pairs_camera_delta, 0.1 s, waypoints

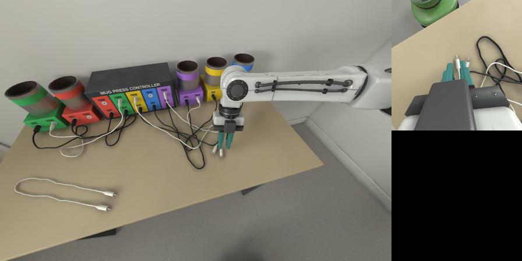R 105 51 484, -1 85 53, -100 -2 1, 19. Base. Head -14 54. Camera 496, 0 -58 -81

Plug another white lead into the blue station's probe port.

position x=+1 y=+9 z=+8 grip=+3 | base forward=+0 left=+0 turn_left=+0.0 | head pan=-0.1 tilt=+0.0
